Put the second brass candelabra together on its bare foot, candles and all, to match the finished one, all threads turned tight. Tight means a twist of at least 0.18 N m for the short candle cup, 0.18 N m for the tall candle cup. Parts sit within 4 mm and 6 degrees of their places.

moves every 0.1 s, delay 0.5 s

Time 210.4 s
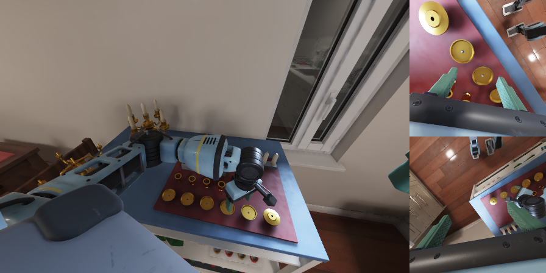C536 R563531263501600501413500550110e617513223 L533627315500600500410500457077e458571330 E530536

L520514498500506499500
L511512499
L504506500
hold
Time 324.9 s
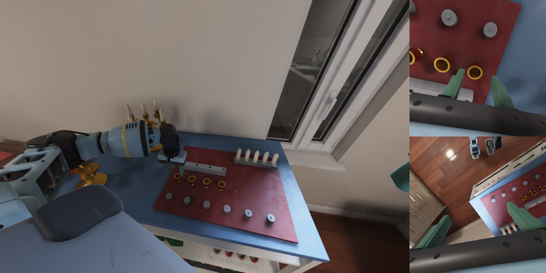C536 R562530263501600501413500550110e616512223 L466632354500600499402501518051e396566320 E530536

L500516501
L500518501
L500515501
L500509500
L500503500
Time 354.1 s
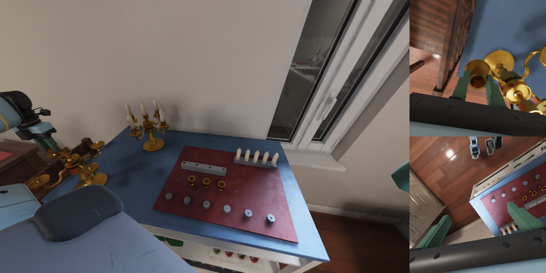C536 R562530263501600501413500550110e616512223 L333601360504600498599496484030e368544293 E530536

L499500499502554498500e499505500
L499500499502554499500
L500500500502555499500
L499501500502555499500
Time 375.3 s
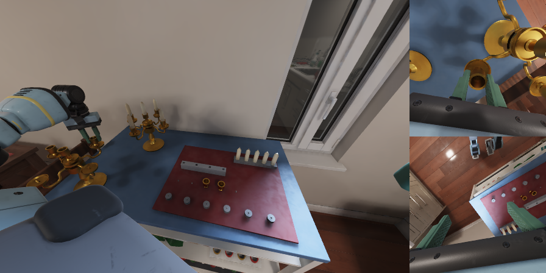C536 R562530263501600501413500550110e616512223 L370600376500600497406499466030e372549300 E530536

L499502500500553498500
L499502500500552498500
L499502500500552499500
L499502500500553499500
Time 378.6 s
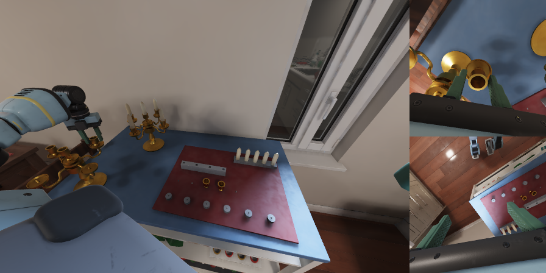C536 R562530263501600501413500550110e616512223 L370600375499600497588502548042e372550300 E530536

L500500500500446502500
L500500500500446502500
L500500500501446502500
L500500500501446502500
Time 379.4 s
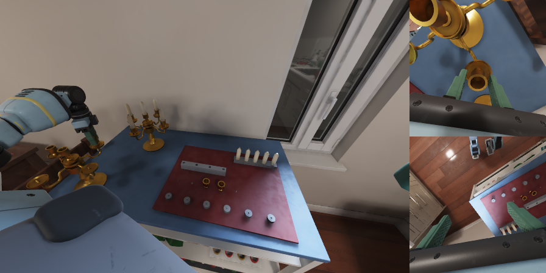C536 R562530263501600501413500550110e616512223 L370601375500600497446503584042e373550300 E530536

L500500500500446502500
L500500500500446502500
L500500500500445502500
L500500500501445502500
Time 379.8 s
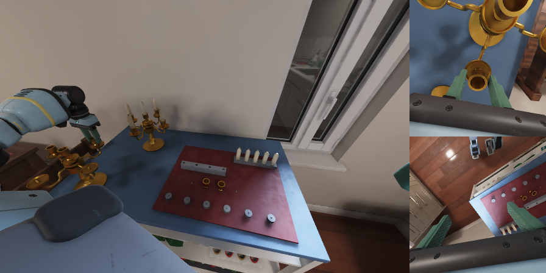C536 R562530263501600501413500550110e616512223 L370601375500600497402501518042e372550300 E530536

L500500500501446502500
L500500500500446502500
L500500500500446501500
L500500500501446502500
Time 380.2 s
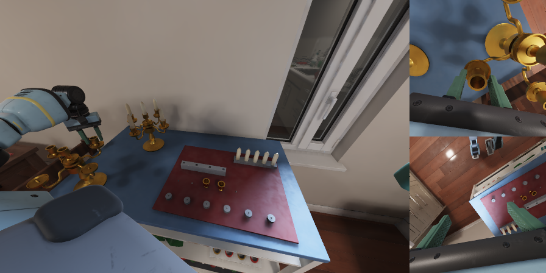C536 R562530263501600501413500550110e616512223 L370600375500600497420498440042e372550300 E530536

L500500500500446502500
L500500500500446502500
L500500501501446502500
L500500500501447502500
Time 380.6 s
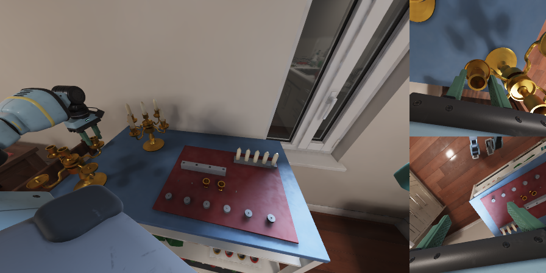C536 R562530263501600501413500550110e616512223 L370600375499600497490497401042e372550300 E530536

L500500500500464501500
L500500500500486500500
hold
L500500500500500500460
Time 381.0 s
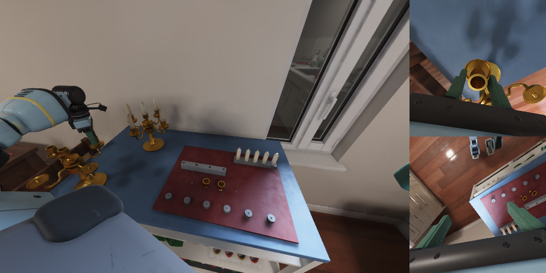C536 R562530263501600501413500550110e616512223 L370600375499600497566498425042e372550300 E530536

L500500500500500500460
L500500500500500500460
hold
L500500500500502500500
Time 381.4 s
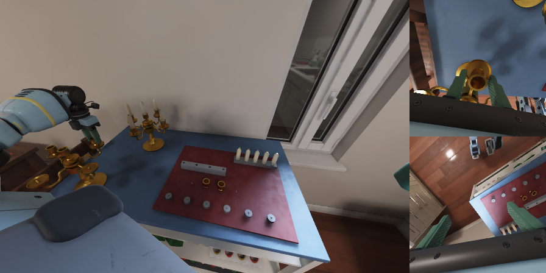C536 R562530263501600501413500550110e616512223 L370601375499600497595500468042e372550300 E530536

L500500500500519500500
L500500500500540499500
L499500500500551498500
L499500500500554498500
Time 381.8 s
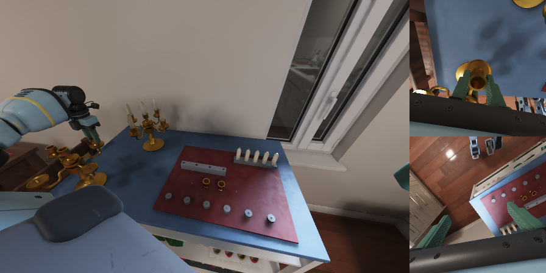C536 R562530263501600501413500550110e616512223 L370601375499600497595500468030e372550300 E530536

L500500500500554498500
L500500500500554498500
L500501500500555498500
L500501500500555498500
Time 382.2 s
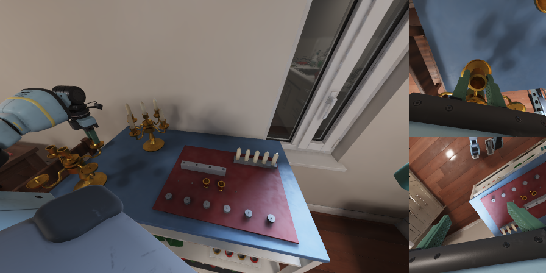C536 R562530263501600501413500550110e616512223 L370601375499600498581499442030e372550300 E530536

L500501500500554498500
L500501500500554498500
L500501500500554498500
L500501500500554498500
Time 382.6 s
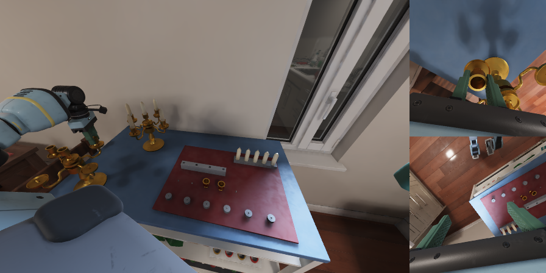C536 R562530263501600501413500550110e616512222 L370600375500600498513498401030e372550300 E530536

L500501500500554498500
L500501500500555498500
L500501500500555498500
L500501500500554498500
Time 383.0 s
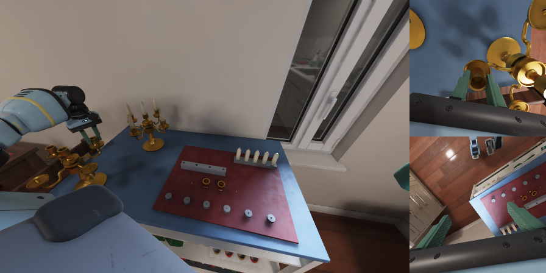C536 R562530263501600501413500550110e616512222 L370601375500600497436498423030e372550300 E530536

L499501500500554497500
L499501500500554497500
L500501500500554498500
L500501500500554498500
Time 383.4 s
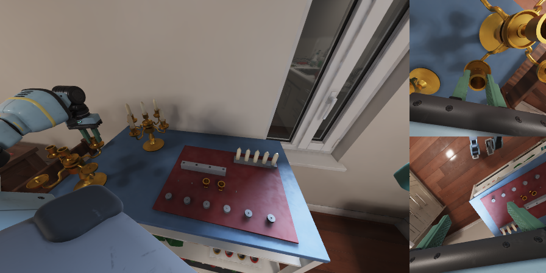C536 R562530263501600501413500550110e616512223 L370601375500600497400499495030e372550300 E530536

L500501500500555498500
L500500500500555498500
L499500500500554498500e499497500
L499500500500554498500
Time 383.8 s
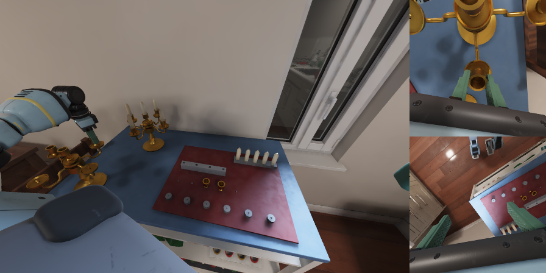C536 R562530263501600501413500550110e616512223 L370601375500600497428502569030e372551300 E530536

L499500500500554498500
L500501500500554499500
L500501500500555499500
L500501500500553498500
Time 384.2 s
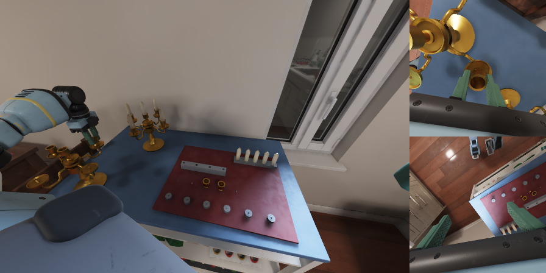C536 R562530263501600501413500550110e616512223 L370601375500600497502503600030e373551300 E530536

L500500500500536499500
L500500500500514500500
hold
L499500500500500500500
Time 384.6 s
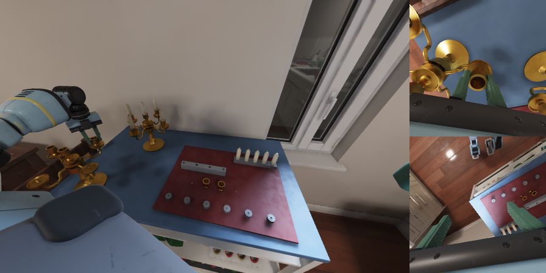C536 R562530263501600501413500550110e616512223 L370601375499600497574502567030e372550300 E530536

hold
hold
L500501500500500500512
hold
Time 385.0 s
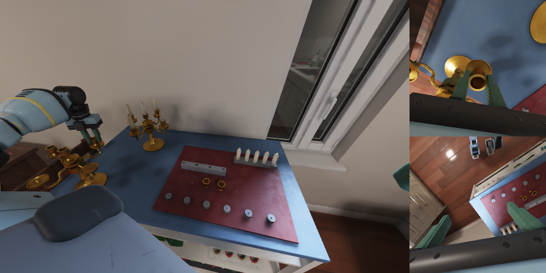C536 R562530263501600501413500550110e616512223 L370601375499600497598501520030e372550300 E530536

L500500500
hold
L500500500500499500500
L500500500500482501500
L500500500500460501500
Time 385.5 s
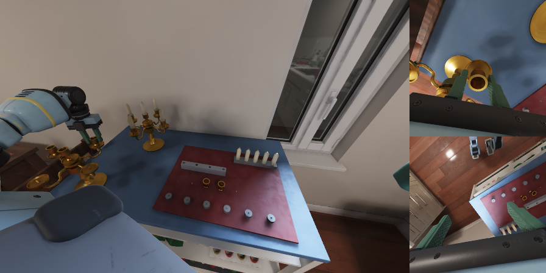C536 R562530263501600501413500550110e616512223 L370601376499600497598501520042e372550300 E530536

L500500500500448501500
L500500500500446502500
L500500500500446502500
L500500500500446502500
L500500500500446502500
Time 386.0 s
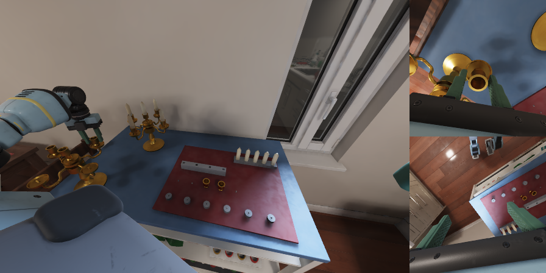C536 R562530263501600501413500550110e616512223 L370601376499600497592502539042e372550300 E530536

L500500500500446502500
L500499500500446502500
L500499500500446502500
L500500500500446502500
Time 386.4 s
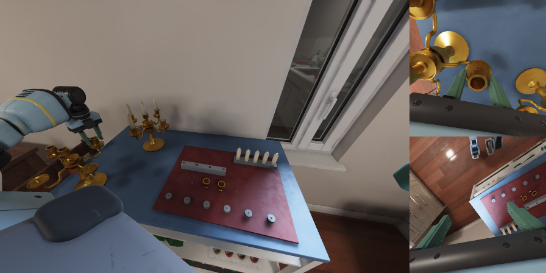C536 R562530263501600501413500550110e616512223 L370601376500600497535503594042e373551300 E530536

L500501499500445502500
L500500500500445502500
L500499500501446502500
L500500500501446502500
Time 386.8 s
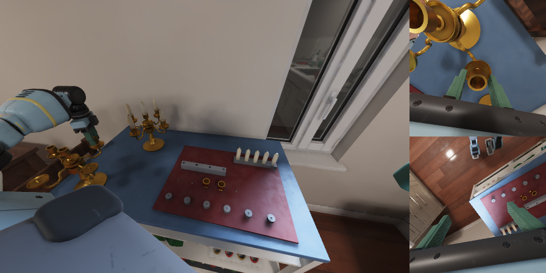C536 R562530263501600501413500550110e616512223 L370601376500600497456503590042e373551300 E530536

L500500500500446502500
L501500500500446501500
L500500500501446501500
L499500500500446502500
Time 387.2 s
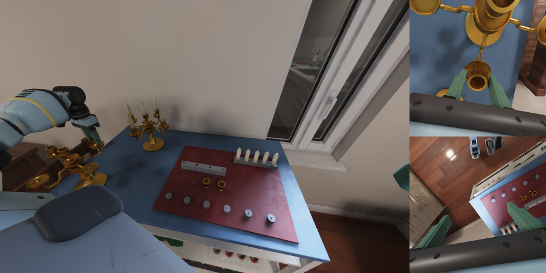C536 R562530263501600501413500550110e616512223 L370601376500600497404501528042e373551300 E530536

L500500500500446502500
L501500501500446502500
L500499500501446502500
L500500500501446502500
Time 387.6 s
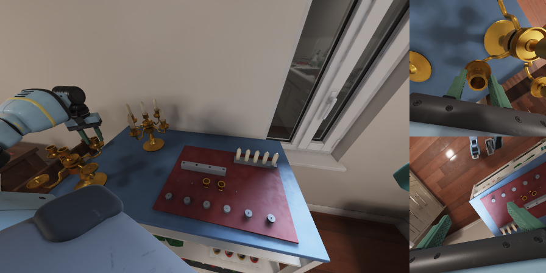C536 R562530263501600501413500550110e616512222 L370601375500600498414499449042e372550300 E530536

L499500500500446502500
L500501500500446501500
L500500500501446502500
L500499500500446502500
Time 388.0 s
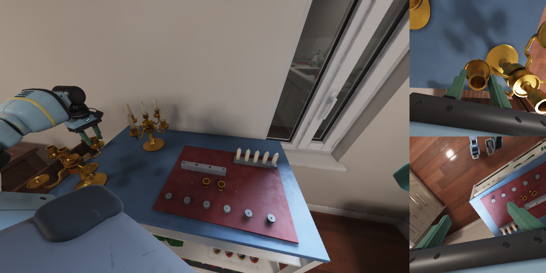C536 R562530263501600501413500550110e616512223 L370601376500600497479497402042e372551300 E530536

L500499500500447502500
L500500500500464501500e499497500
L500500500500486500500
hold
